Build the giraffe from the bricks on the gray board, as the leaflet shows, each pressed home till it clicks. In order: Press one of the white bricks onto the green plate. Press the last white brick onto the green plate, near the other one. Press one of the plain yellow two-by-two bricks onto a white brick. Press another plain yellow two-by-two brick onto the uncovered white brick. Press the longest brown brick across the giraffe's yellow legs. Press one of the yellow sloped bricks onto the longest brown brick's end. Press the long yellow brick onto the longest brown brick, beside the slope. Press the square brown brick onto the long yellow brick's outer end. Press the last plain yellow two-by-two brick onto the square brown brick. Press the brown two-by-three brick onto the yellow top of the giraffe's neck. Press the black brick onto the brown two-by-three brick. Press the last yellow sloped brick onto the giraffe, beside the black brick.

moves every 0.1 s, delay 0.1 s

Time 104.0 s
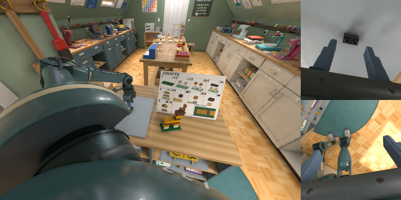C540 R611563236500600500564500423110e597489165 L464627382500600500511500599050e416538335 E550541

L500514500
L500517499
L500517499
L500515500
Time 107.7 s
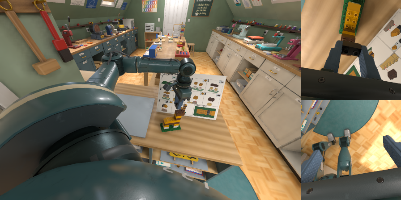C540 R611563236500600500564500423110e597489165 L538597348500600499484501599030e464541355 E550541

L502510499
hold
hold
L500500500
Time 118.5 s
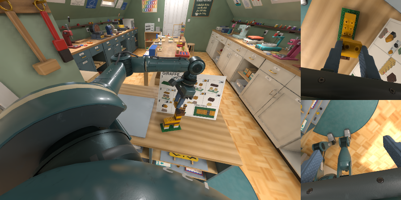C540 R611563236500600500564500423110e597489165 L537593349482598497485501599030e472540355 E550541

L517516500
L508516500
L502510500500500500500
hold
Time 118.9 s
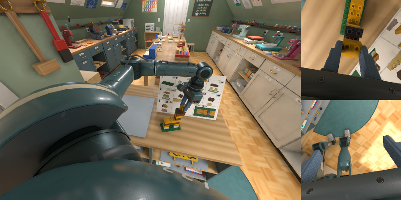C540 R611563236500600500564500423110e597489165 L545600349482598496484501599030e480543354 E550541

hold
hold
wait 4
L496501499
L494502499e495498501
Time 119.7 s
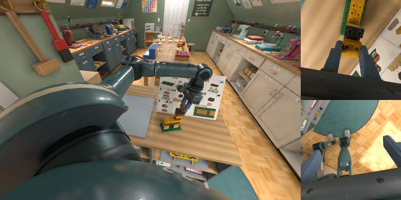C540 R611563236500600500564500423110e597489165 L545601349482598496484501599030e479544354 E550541

L496503499e496496501
L499504500e500500500
L500505500
L500506500
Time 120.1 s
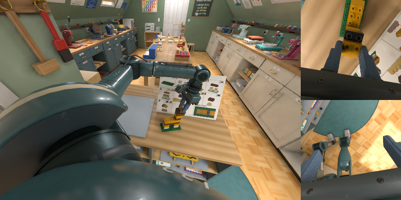C540 R611564236500600500564500423110e597489165 L543603348482598496484501599030e478544354 E550541

L500507500
L500508500
L499511500
L499513500
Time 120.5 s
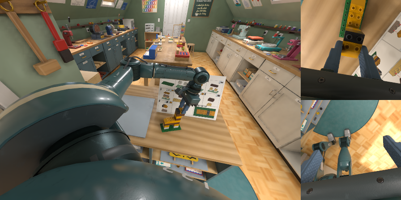C540 R611564236500600500564500423110e597489165 L544604349482598496484501599030e479544354 E550541

hold
hold
L499506500
L500501500
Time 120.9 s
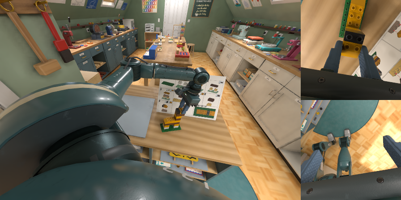C540 R611564236500600500564500423110e597489165 L544604349482598497484500599030e479545354 E550541

L500500500
hold
hold
hold
L500500500500500500525
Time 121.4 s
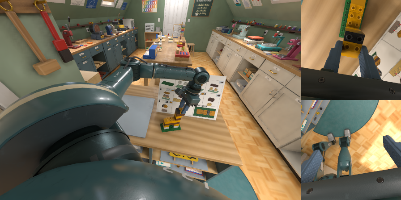C540 R611564236500600500564500423110e597489165 L544604348482598496484501599030e479544354 E550541

hold
hold
hold
hold
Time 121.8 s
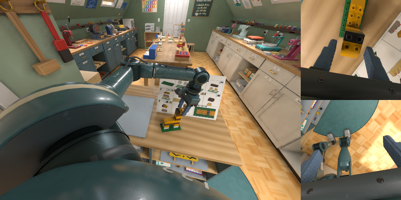C540 R611564236500600500564500423110e597489165 L544604348482598496484501599055e479544354 E550541

hold
L500498500
L500492500
L499483500
L495473499
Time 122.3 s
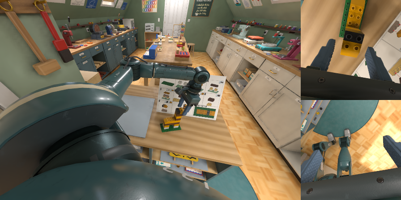C540 R611564236500600500564500423110e597489165 L543602348482598496484501599055e478543354 E550541

L488466498500500499540
L474471495501500497540
L461481493501500495540e455491502
L455489493501500495540e447494499
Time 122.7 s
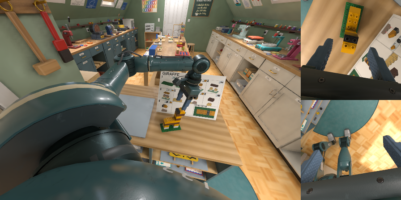C540 R611564236500600500564500423110e597489165 L537590347484599497484500599068e471539355 E550541

L453494492501500495533e445497494
L453496492500500495500
L453496492500500495500
L456496492501500495500
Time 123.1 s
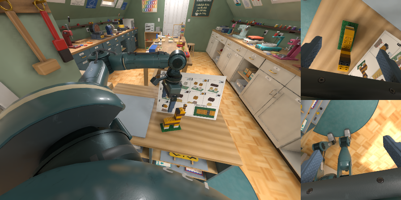C540 R611563236500600500564501423110e597489165 L514586343494600499484500599108e440537350 E550541

L461496493501500496500
L471497495
L482498497500500499500
L492499499
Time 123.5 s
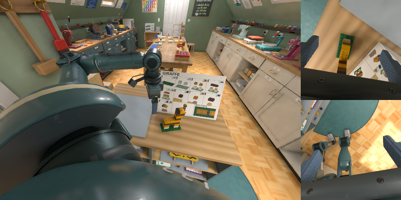C540 R611563236500600500564501423110e597489165 L500584340499600500484500599110e425537341 E550541

L497500500
hold
hold
hold
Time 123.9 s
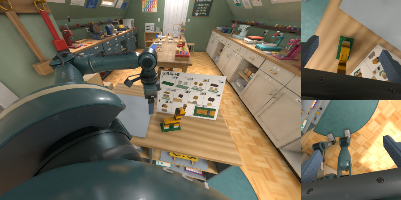C540 R611563236500600500564500423110e597489165 L498584340500600500484500599110e424537341 E550541

hold
hold
hold
hold
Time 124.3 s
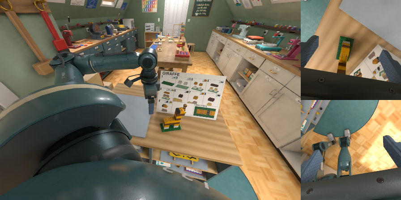C540 R611563236500600500564500423110e597489165 L498584340500600500484500599110e424537341 E550541

hold
hold
hold
hold
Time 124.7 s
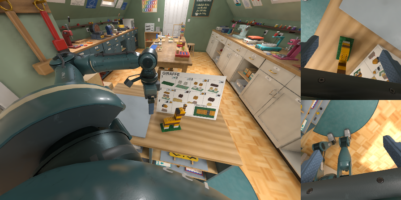C540 R611563236500600500564500423110e597489165 L498584340500600500484500599110e424537341 E550541

done
